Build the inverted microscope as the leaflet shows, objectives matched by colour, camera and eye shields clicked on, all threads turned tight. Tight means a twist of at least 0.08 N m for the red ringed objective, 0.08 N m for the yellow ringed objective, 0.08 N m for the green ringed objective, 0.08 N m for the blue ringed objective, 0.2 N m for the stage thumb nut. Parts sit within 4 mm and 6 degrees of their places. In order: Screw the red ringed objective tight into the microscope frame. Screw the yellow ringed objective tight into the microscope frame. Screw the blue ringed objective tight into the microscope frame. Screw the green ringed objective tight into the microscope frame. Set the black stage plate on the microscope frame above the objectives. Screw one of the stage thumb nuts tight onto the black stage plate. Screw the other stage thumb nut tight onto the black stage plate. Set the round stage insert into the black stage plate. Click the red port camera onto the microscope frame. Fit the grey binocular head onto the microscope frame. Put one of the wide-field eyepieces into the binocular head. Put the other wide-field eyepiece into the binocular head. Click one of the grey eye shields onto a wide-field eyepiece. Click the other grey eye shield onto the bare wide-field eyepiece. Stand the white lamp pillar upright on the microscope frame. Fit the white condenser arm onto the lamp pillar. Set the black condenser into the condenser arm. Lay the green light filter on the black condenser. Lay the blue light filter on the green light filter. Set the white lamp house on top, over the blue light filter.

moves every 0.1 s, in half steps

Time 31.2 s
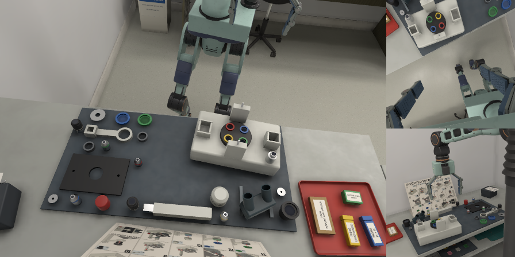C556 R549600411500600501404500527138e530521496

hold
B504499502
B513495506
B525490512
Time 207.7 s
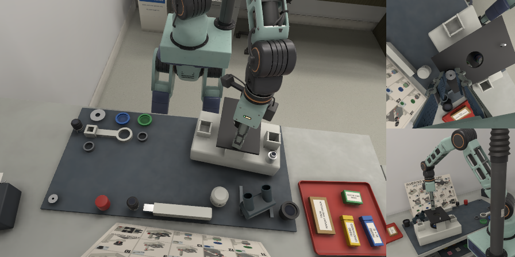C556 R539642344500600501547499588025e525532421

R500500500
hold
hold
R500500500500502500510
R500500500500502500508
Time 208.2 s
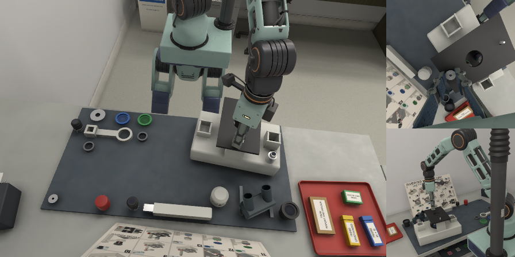C556 R539642344500600501549499587026e525532421

hold
hold
hold
hold
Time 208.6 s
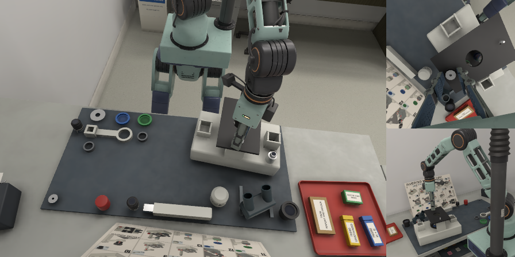C556 R539642344500600501550499587035e525532421

hold
hold
hold
hold
R496480498500498500500
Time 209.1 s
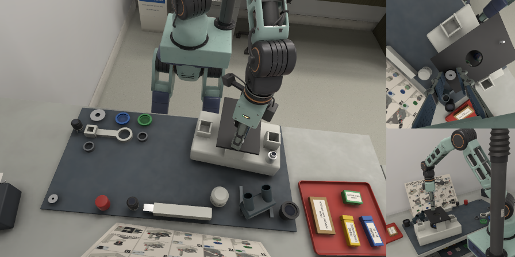C556 R539642344500600501549499587033e525532421

R484462497500494500500
R451466490498484500500
R418484482498474500500
R396498476498464500500
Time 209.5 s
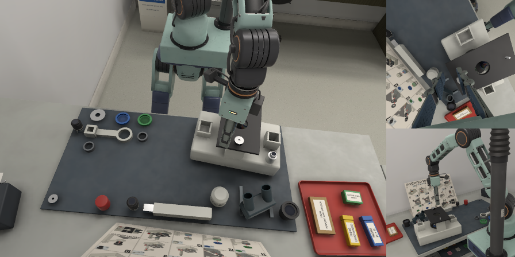C556 R526636342500600500536500593033e520530422

R384506475496456500500
R382512477494450500500
R384514477494444500500
R384516475494440502500
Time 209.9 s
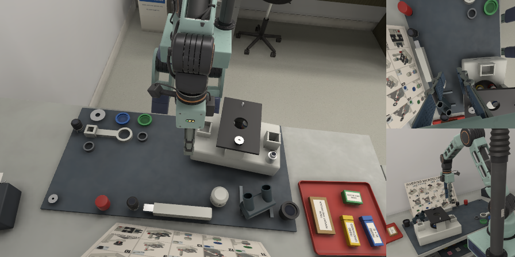C556 R500639336502600496496504600033e511530418

R384518475494438504506
R386518477492436505500
R382520475492432505500
R382520475492430507500
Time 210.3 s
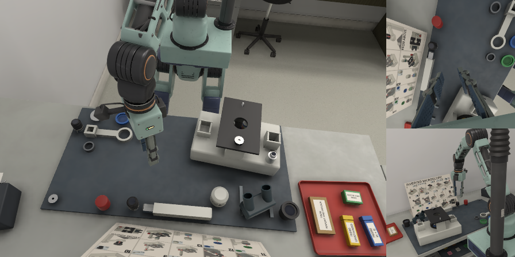C556 R477642332502600492455508589039e499533412

R386522475492432507505
R388522477490434507500
R386524477490434507500
R384526475491434509500
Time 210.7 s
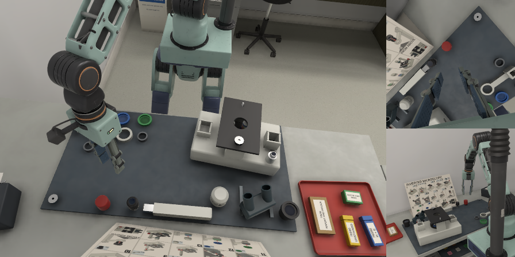C556 R449648326503599487414509550044e484540406

R386528475491436509500
R384530475491440511500
R384530475493444511500
R390532474493450509500
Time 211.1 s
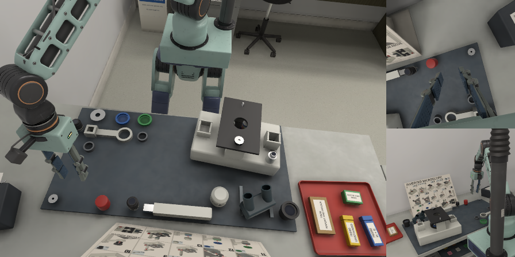C556 R424655320504599484400505507044e467552401

R394538474493456509500
R404544475493464509500
R426546478494472506500
R459542483496484504500
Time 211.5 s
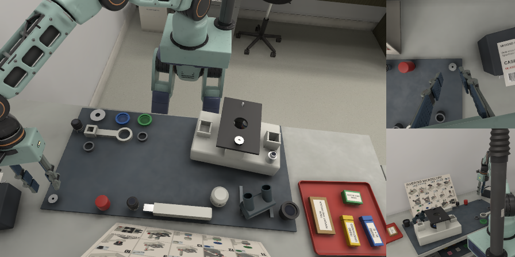C556 R405665315505598481402501481044e452569397

R487536489498494502500
R502520494
hold
hold
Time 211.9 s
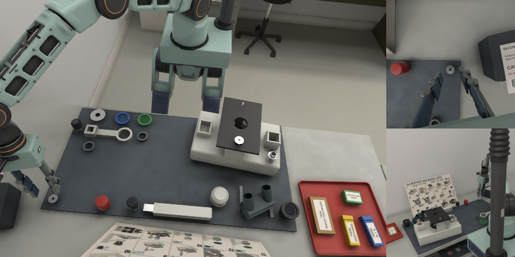C556 R404668314505598481402501480044e451574396

hold
R502516496
R504532494
R503544492
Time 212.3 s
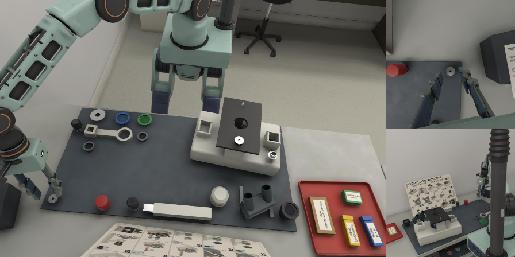C556 R405672314505598481402501480044e451575395

R501544492
R501538492
R502526494
R500512498
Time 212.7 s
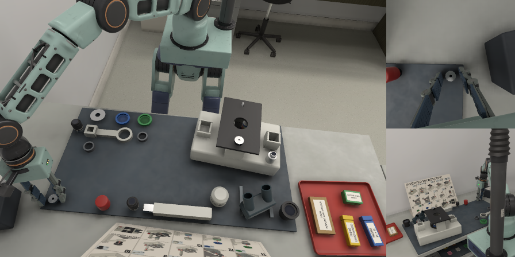C556 R405680312505598481402501480044e450581393

R500504500
hold
R500500500500500500477
hold
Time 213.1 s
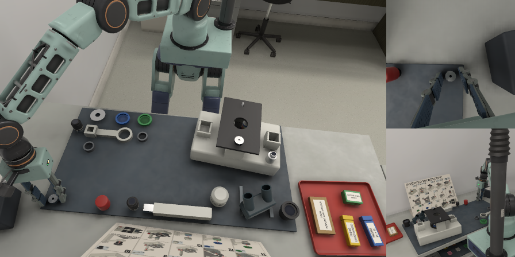C556 R405680312504598481402501480040e450581393

hold
hold
hold
hold
R500500500500500500494
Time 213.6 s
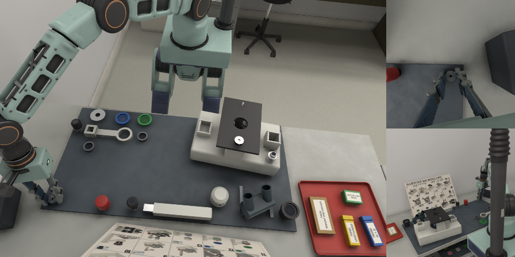C556 R405680312505598481402501480026e450581393

hold
hold
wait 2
R502478502500498500500
R510456505500494502500
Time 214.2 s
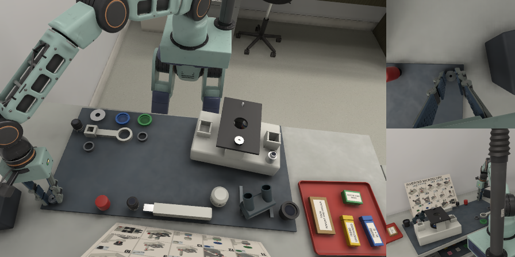C556 R405679312505598481402501480025e450580393

R537444517500486504500
R567448531502476504500
R585448542504468506500
R596452547506460506500
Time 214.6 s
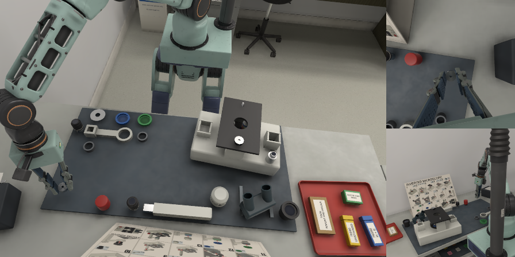C556 R415668317504598481406498467025e457561399

R600458546508456505500
R600462548508452505500
R600464548508448503500
R604464548508444503500
